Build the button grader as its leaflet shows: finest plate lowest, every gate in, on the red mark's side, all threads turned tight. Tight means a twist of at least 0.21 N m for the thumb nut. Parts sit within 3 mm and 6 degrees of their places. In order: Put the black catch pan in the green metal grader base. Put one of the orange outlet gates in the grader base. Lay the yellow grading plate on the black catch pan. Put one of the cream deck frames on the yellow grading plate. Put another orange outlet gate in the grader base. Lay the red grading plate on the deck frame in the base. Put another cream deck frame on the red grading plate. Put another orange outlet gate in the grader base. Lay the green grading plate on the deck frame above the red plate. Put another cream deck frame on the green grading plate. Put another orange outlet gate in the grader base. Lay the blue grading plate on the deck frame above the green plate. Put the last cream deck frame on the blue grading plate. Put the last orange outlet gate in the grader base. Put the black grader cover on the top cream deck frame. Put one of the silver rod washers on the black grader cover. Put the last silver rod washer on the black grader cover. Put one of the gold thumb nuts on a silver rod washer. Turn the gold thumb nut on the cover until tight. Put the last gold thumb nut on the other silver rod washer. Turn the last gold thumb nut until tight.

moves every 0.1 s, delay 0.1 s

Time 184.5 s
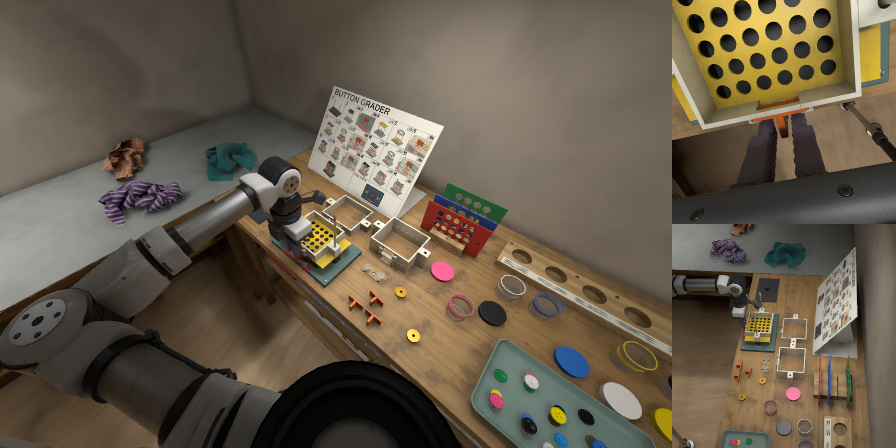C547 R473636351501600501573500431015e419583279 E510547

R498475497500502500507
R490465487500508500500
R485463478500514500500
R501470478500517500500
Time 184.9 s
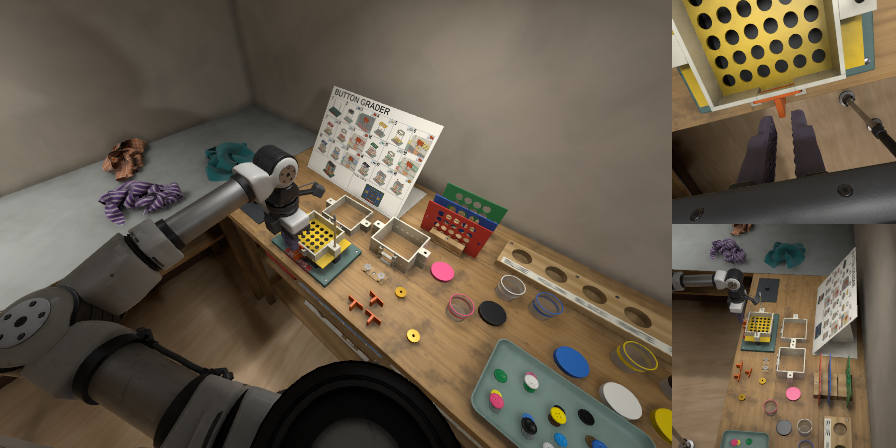C547 R471625347501600501567500426015e417577273 E510547

R524482483500518500500e502479501
R546493489499519500500e509479521
R558498492499519500500e514487535
R563500494500519499500e518494542
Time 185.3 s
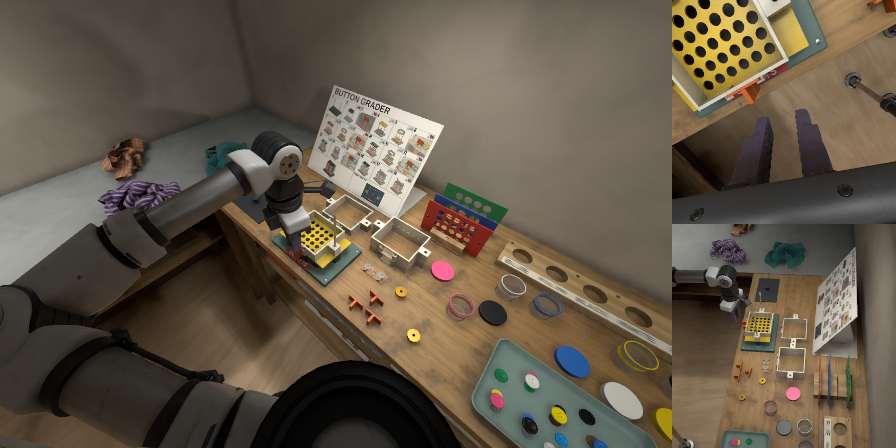C547 R479618341501600501548500412022e418570275 E510547

R563501494500519499500e522497545
R562500494500519500500
R563500494500519500500
R563499496500519499500
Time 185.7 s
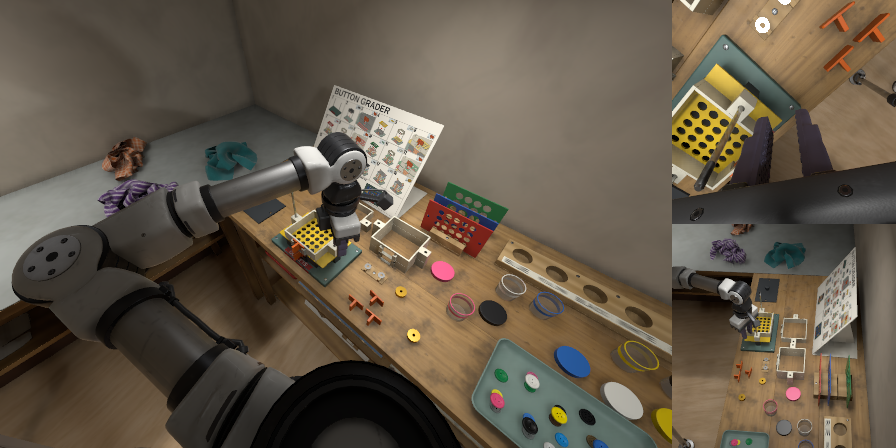C547 R506618338501600500522500402022e427568294 E510547

R562498499500519499500
R561497502500519500500
R561497505500519500500
R560495510500519499500
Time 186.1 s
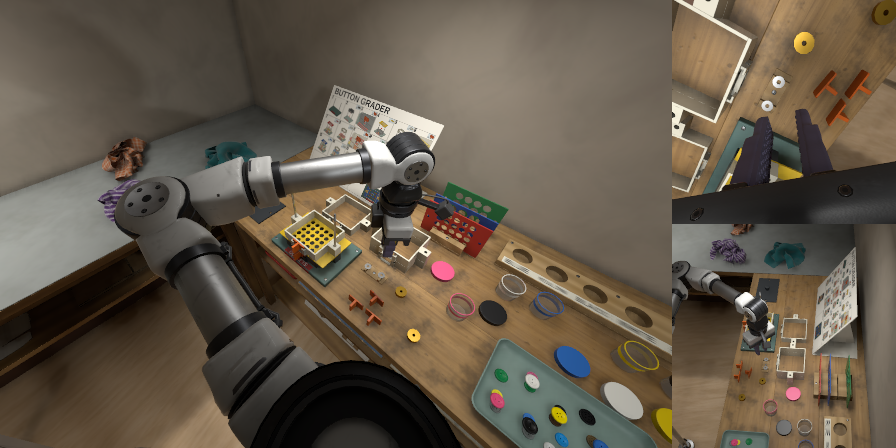C547 R535617338501600500491500400022e450565319 E510547

R560494514500519499500
R560493517500519499500
R559493519501519500500
R559492520501519500500
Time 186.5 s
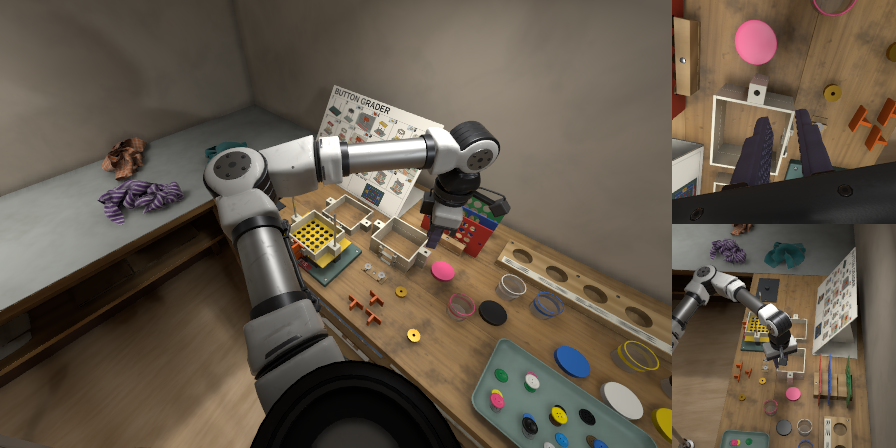C547 R560614344501600499464499407022e474563331 E510547

R559492520500519499500
R559492520500519499500
R555493520501517499500
R540501514501512499500
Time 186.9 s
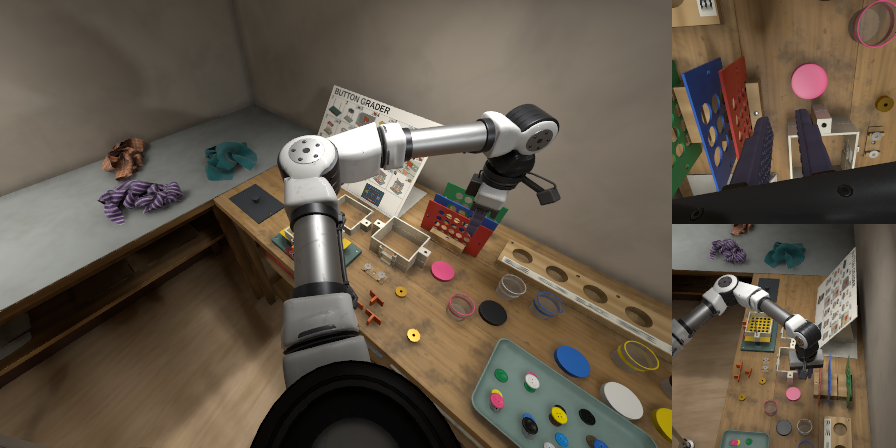C547 R585611352501600499440499420022e500563336 E510547

R522508509501507499500
R509510505501504500500
R504506503
R502503501
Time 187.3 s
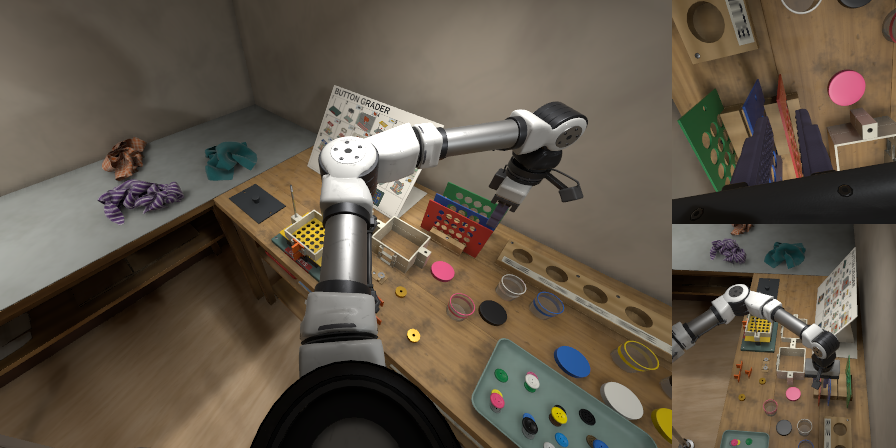C547 R594614355501600499432500427022e506564336 E510547

R501501501
R500501501
hold
hold
